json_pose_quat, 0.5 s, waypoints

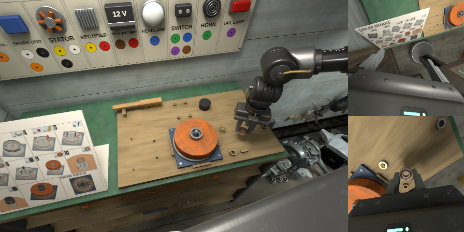R 404 -404 83, 1 0 -100, -56 -83 0, 34. L 372 342 496, 16 -15 -97, -55 -84 4, 110. Base. Head -18 50. Camera 123 -24 632, 61 -20 -77, -31 -95 0
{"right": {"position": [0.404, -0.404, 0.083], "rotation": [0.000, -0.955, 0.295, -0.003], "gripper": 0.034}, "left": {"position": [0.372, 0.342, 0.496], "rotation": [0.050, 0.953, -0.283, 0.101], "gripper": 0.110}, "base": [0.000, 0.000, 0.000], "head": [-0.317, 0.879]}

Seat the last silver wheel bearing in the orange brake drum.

{"right": {"position": [0.425, -0.224, 0.163], "rotation": [0.001, -0.963, 0.269, 0.001], "gripper": 0.000}}
